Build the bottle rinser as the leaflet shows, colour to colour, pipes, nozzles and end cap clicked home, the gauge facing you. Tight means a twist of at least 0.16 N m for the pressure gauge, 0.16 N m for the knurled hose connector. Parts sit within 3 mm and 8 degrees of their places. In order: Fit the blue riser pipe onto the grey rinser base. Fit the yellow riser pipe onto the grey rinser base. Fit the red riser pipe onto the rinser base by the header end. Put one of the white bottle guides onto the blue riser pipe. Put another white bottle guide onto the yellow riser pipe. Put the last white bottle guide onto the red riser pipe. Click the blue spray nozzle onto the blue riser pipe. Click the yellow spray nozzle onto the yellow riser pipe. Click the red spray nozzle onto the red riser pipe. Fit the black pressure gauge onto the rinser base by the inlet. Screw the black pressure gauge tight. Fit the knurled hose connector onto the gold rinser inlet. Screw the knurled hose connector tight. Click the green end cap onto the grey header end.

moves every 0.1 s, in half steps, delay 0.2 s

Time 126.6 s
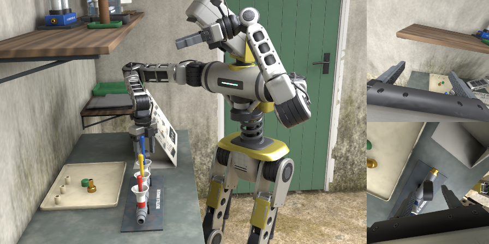C518 R457656622500600500553500585066e441586691 L494537548404528497498505600110e573580517

R501500498500396500500
R500500500500396500500
R500500500500396500500
R500500500500396500500e498494499
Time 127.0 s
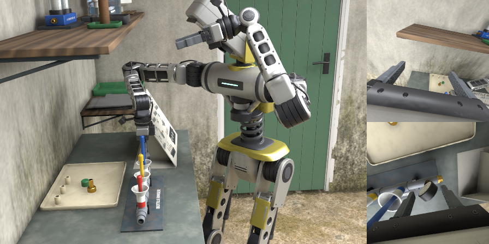C518 R457656622500600500478500597066e441585690 L494537548404528497498505600110e573580517

R500500500500394500500
R500500500500394500500
R500500500500396500500
R500500500498396499500
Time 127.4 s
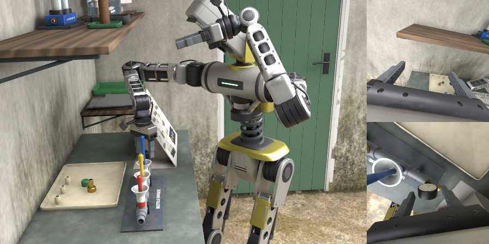C518 R457656622500600500415500553066e441584690 L494537548404528497498505600110e573580517

R500500500498396499500e498494499
R500500500500396500500
R500500500500396500500
R500500500500396500500
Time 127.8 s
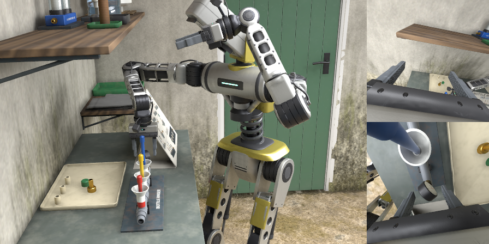C518 R457656622500600500403500477066e441583690 L494537548404528497498505600110e573580517

R500500500500396500500e499496498
R500500500500396500500
R498500499500396500500
R500500500500396500500
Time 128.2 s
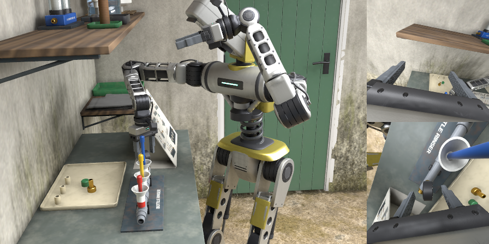C518 R457656622500600500447500415066e441583690 L494537548404528497498505600110e573580517

R500500500500396500500e500494500 Le500502500
R500500500500394500500
R500500500500402500500
R500500500500440500500
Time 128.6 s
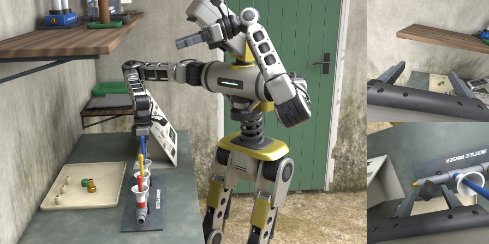C518 R457656622500600500522500403066e441583690 L494537548404528497498505600110e573580517

R500500500500478500500
hold
hold
hold
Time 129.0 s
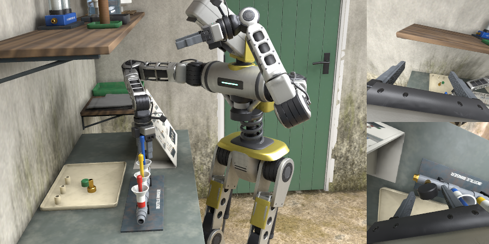C518 R457656622500600500557500418066e441583690 L494537548404528497498505600110e573580517

hold
hold
R502500501
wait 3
R500500500500500500460
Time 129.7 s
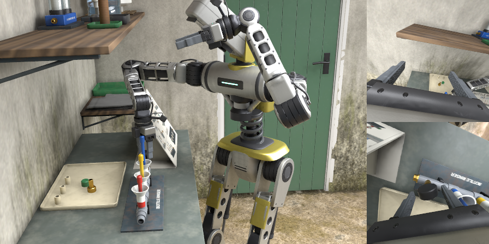C518 R457656622500600500556500417066e441583690 L494537548404528497498505600110e573580517

R500500500500500500460
R500500500500500500460
R500500500500500500490
R500500500500526500490
R500500500500570500490e500496500 Le500502500
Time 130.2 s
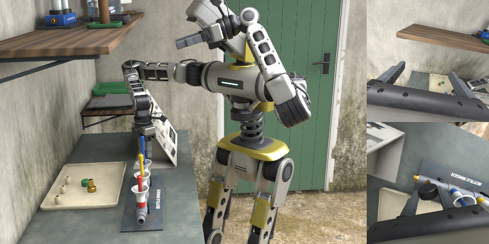C518 R457656622500600500556500417047e441583690 L494537548404528497498505600110e573580517

R500500500500600500500
R500500500500608500500
R500500500500610500500
R500500500500610500500
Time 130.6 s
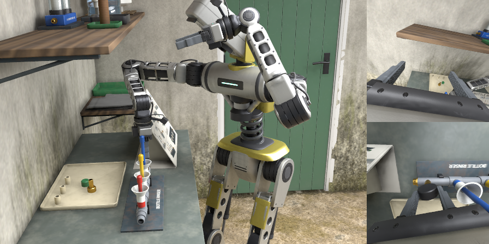C518 R457656622500600500505500400047e441583690 L494537548404528497498505600110e573580517

R500500500500610500500e498500499
R500500500500610500500
R500500500500612500500
R500500500500612500500
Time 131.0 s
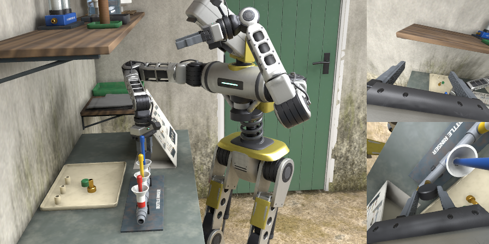C518 R457656622500600500430500428047e441583690 L494537548404528497498505600110e573580517

R500500500500610500500e500498500 Le500502500
R500500500500610500500
R500500500500610500500
R500500500500610500500
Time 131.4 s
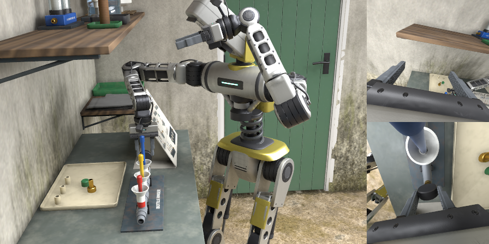C518 R457656622500600500400500503047e441584690 L494537548404528497498505600110e573580517

R500500500500612500500e498498499
R500500500500612500500
R500500500500610500500
R500500500500610500500
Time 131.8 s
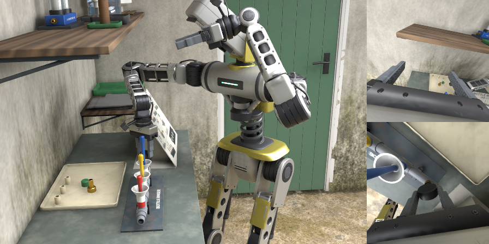C518 R457656622500600500435500576047e441584690 L494537548404528497498505600110e573580517

R500500500500586500500
R500500500500544500500
hold
hold
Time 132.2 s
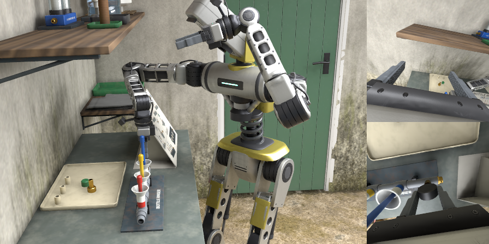C518 R457656622500600500497500600047e441585690 L494537548404528497498505600110e573580517

R500500500500504500519
hold
hold
hold
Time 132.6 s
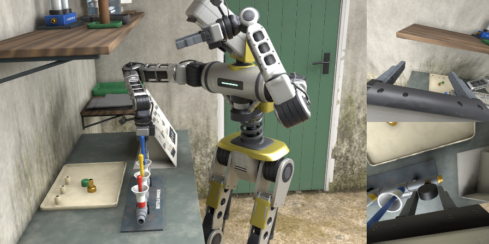C518 R457656622500600500498500600066e441585690 L494537548404528497498505600110e573580517

R500496500
R500474500
R500446500
R500424500e505472512
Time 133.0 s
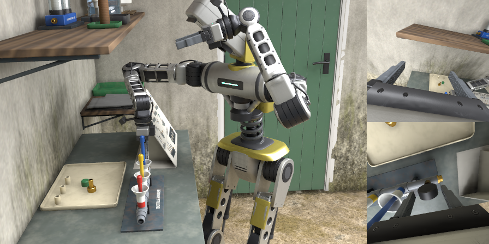C518 R457655622500600500499500600066e441585691 L494537548404528497498505600110e573580517

R500410500
R500404500501500498500
R501404502
R499406502
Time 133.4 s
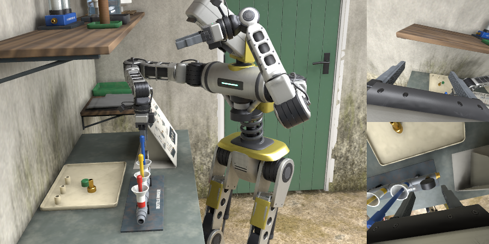C518 R457637622500600500499500600066e442579693 L494537548404528497498505600110e573580517

R500410500
R501426498
R499446498
R499470498
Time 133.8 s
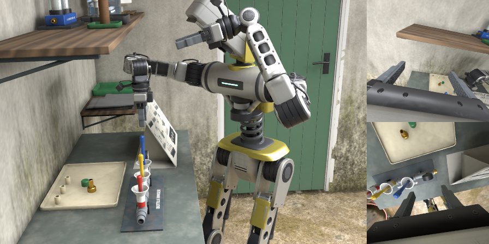C518 R457617622500600500499500600066e442574692 L494537548404528497498505600110e573580517

hold
hold
hold
hold
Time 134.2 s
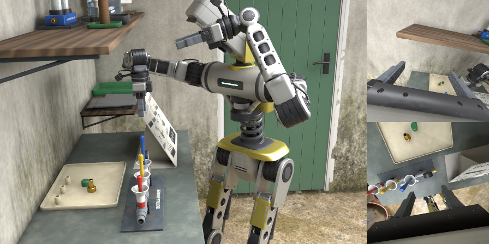C518 R457612622500600500499500600066e442573691 L494537548404528497498505600110e573580517

hold
L499500502500502500500e509494498
L497502510498506499500
L497504518496510499500e504496499
L494506529494516498500e504496499
L492506537492522500500e509494498
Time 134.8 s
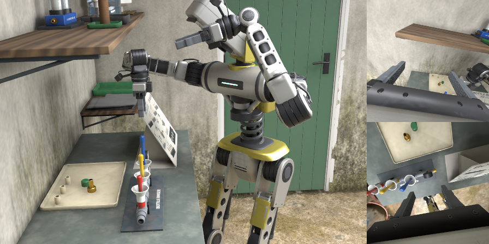C518 R457612622500600500499500600066e442573691 L494537549404528499501506600110e574580517

L492508543492528500500e513492498
L494508550492532500500e516492496
L496510557493536502500e513490499
L499506562495538503500e516494496
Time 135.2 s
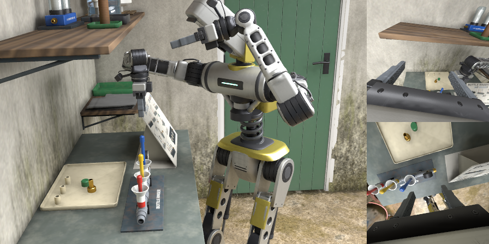C518 R457612622500600500499500600066e442573691 L492539558405529515519512598110e576578516

L503502563498540506500e518492497
L506496560504540509500e521488498
L506490554509538513500e526488497
L506480545516534517500e528488497
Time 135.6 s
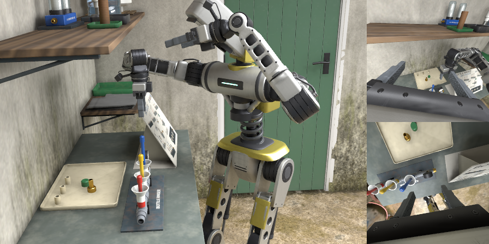C518 R457612622500600500499500600066e442573691 L492540571413527541545515588110e580575516

L505470533522528519500e528490497
L500462515527520522500e527488499
L493454494530510525500e529486500
L486450467535498524500e529490500
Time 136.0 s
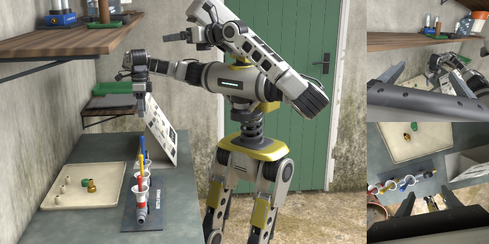C518 R457612622500600500499500600066e442573691 L493535580422509562563512577110e586572516

L480450440539488524500e531492501
L471456411542474522500e533492501
L465468382541460518500e532488503
L466486357538450511500
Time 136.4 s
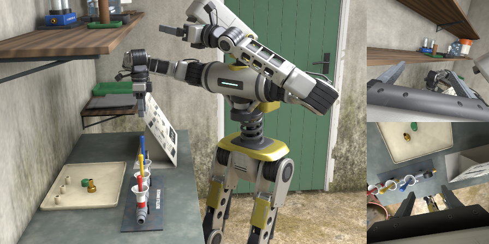C518 R457612622500600500499500600066e442573691 L489524571421478557558502581110e593570516

L470510335536442504500e532496503
L480534320535434495500e534496504
L491564310532430484500e532494505
L511588314528428475500e534494505
